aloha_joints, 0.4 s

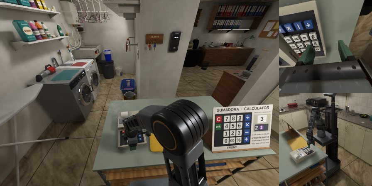R joints -30 16 127 1 38 -67, 366 177 81, -1 1 -100, -99 -10 1, 70. Torso joints 497. Base. Camera 28 159 702, 82 -7 -57, -9 -100 0
[-0.519, 0.273, 2.210, 0.015, 0.663, -1.169, 0.75, 0.497, 0.000, 0.000, 0.000]

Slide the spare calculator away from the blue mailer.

[-0.540, 0.260, 2.252, 0.005, 0.638, -1.934, 0.75, 0.497, 0.000, 0.000, 0.000]
